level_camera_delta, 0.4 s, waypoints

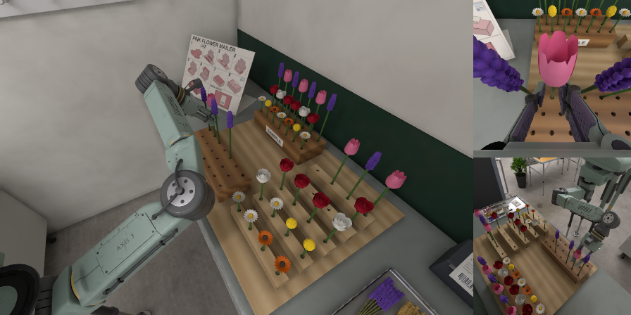R -105 473 641, 58 75 32, 48 0 -88, 24. Base. Camera 645, -2 74 68, 100 2 0

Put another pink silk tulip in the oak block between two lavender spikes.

R476478486500500500500 B500500500
